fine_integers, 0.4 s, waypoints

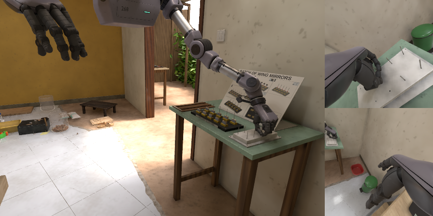R 454 -448 374, -8 16 -98, 93 37 -1, 96, tips 15 -12 123, 26 105 124, 5 106 125, -16 106 122, -40 102 103. L 614 295 12, 0 0 -100, -93 36 0, 0, tips 15 -41 108, 21 -52 109, 5 -44 69, -11 -40 61, -27 -38 56. Base. Camera 914 -556 384, -72 62 -30, 65 76 1
45447,-44781,37444,-16718,-24687,-1374,9600,1500,-1207,12306,2592,10543,12444,500,10634,12532,-1610,10619,12174,-3972,10203,10318,61357,29494,1202,-17701,25927,-45,0,1471,-4082,10780,2129,-5183,10930,500,-4367,6948,-1142,-4025,6130,-2713,-3768,5586,0,0,0

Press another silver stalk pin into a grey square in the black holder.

45433,-44770,37434,-16717,-24686,-1375,9600,1499,-1201,12307,2591,10539,12445,500,10631,12533,-1610,10615,12175,-3972,10200,10320,61358,29601,1601,-17703,25932,-25,0,1691,-4788,10369,2030,-4391,10416,500,-4367,6557,-1142,-4074,5807,-2714,-3865,5290,-8,1,0
